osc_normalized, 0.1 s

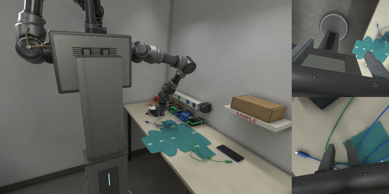R 242 -559 73, 28 -11 -95, -34 -94 1, 24. L 260 -58 639, 0 0 -100, 0 -100 0, 110. Base. Camera -791 100 653, 85 -41 -32, -43 -90 3

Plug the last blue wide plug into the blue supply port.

[0.036, 0.120, -0.003, 0.000, 0.012, 0.271, 0.56, 0.000, 0.000, 0.000, 0.000, 0.000, 0.000, -1.00, 0.000, 0.000, 0.000]
